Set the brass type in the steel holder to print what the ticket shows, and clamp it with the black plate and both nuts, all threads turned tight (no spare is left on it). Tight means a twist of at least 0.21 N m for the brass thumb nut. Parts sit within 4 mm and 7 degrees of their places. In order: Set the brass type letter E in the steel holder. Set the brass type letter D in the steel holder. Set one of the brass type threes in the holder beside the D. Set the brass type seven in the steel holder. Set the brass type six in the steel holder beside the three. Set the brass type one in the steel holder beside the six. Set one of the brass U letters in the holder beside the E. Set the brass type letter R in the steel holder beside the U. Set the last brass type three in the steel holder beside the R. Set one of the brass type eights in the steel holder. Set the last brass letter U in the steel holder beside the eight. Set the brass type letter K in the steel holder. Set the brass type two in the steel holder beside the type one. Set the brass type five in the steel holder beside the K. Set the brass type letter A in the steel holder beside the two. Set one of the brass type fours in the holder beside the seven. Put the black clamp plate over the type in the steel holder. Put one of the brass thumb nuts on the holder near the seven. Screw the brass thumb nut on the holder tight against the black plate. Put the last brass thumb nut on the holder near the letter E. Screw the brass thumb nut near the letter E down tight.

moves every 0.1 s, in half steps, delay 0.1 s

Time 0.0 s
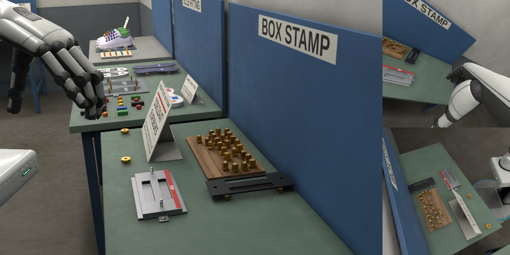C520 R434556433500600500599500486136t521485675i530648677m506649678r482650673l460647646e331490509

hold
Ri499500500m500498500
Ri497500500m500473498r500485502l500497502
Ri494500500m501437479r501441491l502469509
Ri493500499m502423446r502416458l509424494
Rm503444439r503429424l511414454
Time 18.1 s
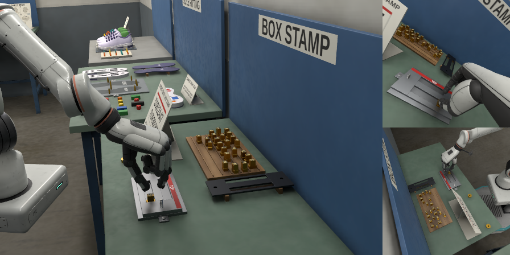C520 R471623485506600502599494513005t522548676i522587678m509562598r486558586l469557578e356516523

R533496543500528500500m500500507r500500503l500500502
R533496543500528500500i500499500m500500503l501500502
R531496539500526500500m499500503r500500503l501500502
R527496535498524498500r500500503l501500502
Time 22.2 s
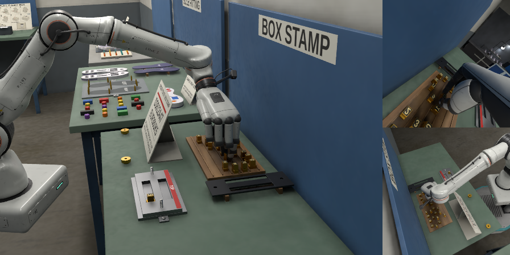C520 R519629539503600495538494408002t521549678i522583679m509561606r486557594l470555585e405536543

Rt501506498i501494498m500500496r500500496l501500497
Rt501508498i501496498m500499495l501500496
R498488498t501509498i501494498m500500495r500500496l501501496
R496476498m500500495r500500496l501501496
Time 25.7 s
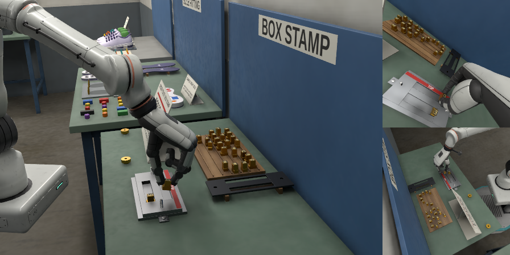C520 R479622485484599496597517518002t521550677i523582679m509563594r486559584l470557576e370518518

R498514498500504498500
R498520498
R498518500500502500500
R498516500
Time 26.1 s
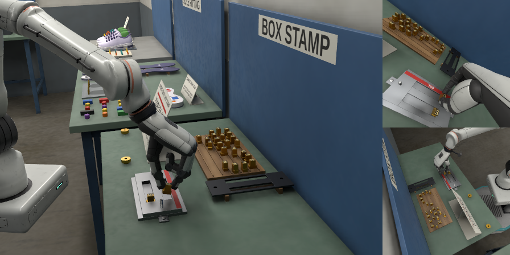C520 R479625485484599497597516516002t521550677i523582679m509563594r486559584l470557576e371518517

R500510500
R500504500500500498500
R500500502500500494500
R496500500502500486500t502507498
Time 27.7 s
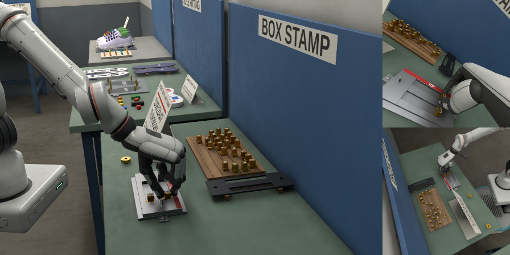C520 R478630484506600501598494516002t522550677i523582679m509563594r486559584l470557576e365517518

R498500500t500504499i500496499
R498502500t501500500i500499500
Rt500499500i500501500
R498498500t500498500i500501500
R498490500t500497500i500502499
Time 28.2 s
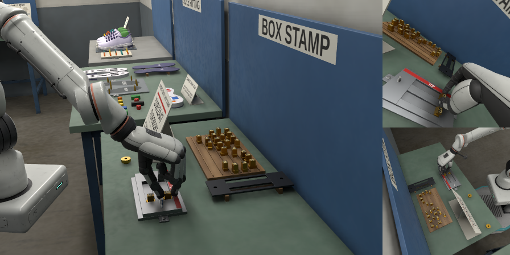C520 R478630484506600501598494516003t522549677i523584679m509563594r486559584l470557576e365517518

R500478502500502500500t500496500i500502499
R506464512500506498500t500497500i499504500
R511458528502512498500t499500500i500502500m500500503r500499503l500499502
R517468541502520498500m500498505l500500504
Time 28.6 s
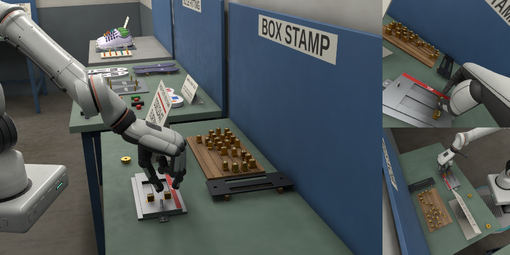C520 R479623486507600502599493511008t522545677i522587678m509563595r486559585l470557577e361516521

R522482549502524498500i500499500m500498506l500500504
R522488553502526498500m500498505r500500503l500500504
R520488551500524498500m499500503r500500503
R521488547500522496500m499500503r500500503l500500502
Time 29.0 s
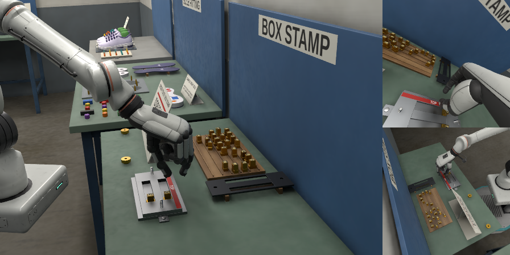C520 R484620497508600501599492493005t521546677i522586678m509560601r486558589l469557582e357516525

R519488541502520496500m499501503r500500503l501499502
R517490539504520498500r500500503
R517492537502520498500m500501502
R517494539502520498500r500499502l501499501
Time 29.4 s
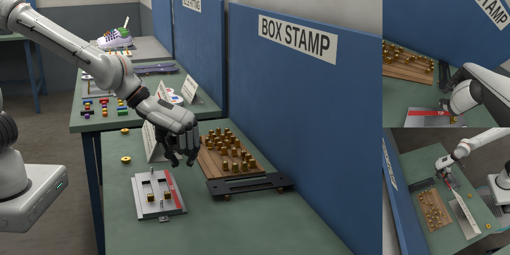C520 R488618506510600501597491478006t521546677i523586678m509561604r486558592l470556584e356516526

R517492539502518496500m500501501
R517492541502520496500
R519494543504522498500
R521494545504522498500
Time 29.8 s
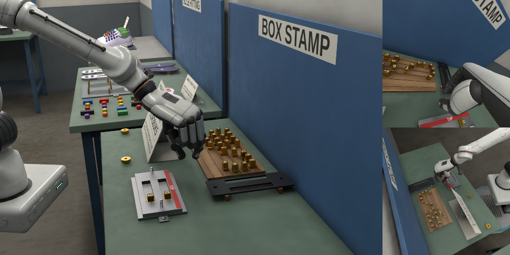C520 R492617515512599502592490463006t521546677i523586678m509562605r486557594l470555585e358516527

R521492543502522498500
R521492547502524496500
R528498565504532496500
R539504587508544496500
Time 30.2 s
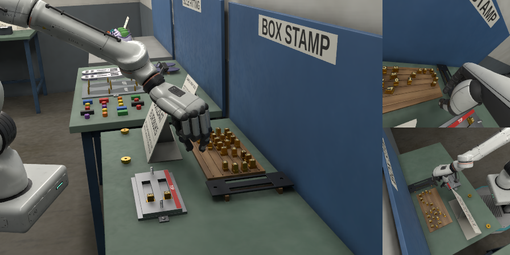C520 R498616526514599502583489445006t521547677i522586678m509562605r486557594l470555585e364517528

R549510604508552496500
R552514612508554494500
R550520612510554494500
R549524606510552496500
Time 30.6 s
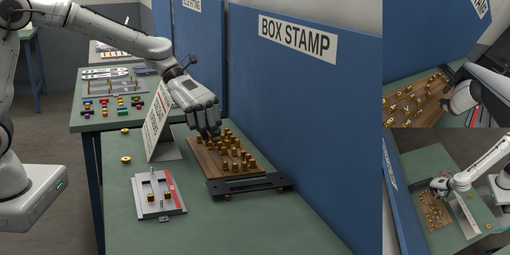C520 R509619550519598501553491416006t521547677i522586678m509562605r486557594l470555585e384523540

R539524585510542496500
R524518561508528498500
R511506530504514498500
R504500510
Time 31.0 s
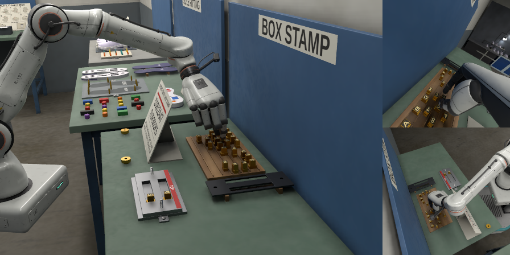C520 R515622564521598501532494405006t521547677i522586678m509562605r486557594l470555585e398533550

R500500500502500500500
hold
R498498498
hold
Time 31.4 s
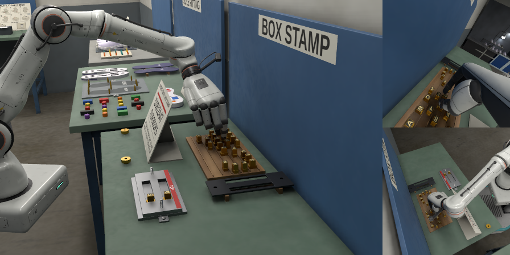C520 R516623564521598501531494405006t521547677i522586678m509562605r486557594l470555585e398533550

hold
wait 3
R498496496
hold
hold
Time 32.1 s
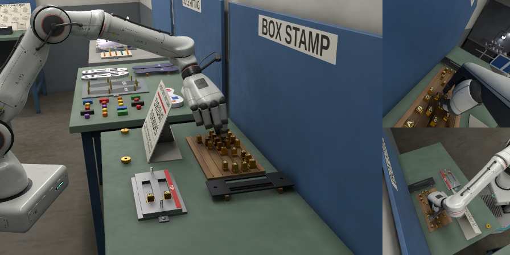C520 R516622564521598501532494405006t521547677i522586678m509562605r486557594l470555585e398533550

hold
R506500498t500498500i499502500
R514504496
R520512493
R520516493
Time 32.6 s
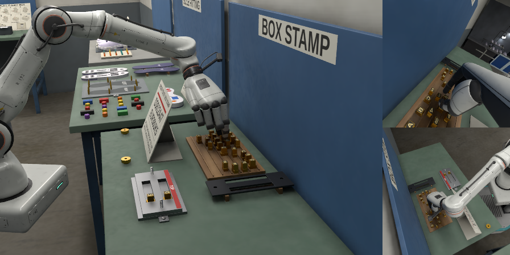C520 R518623564521598501532494405008t521545677i522587678m509562606r486557594l470555585e400534550

R512518494
R504518498
R498514498
R498510498t500504500i500497500
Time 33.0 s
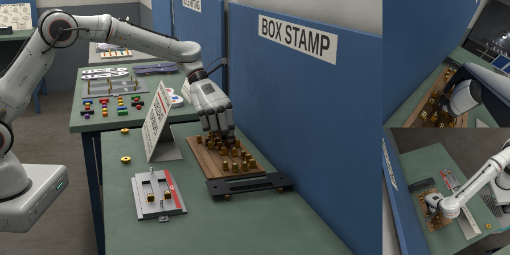C520 R521627563521598501532495405009t521545677i522587678m509562606r486557594l470555585e402536551

Rt500506500i500494500
Rt500506500i501494500
Rt500500499i501494500
Rt500503499i500497499
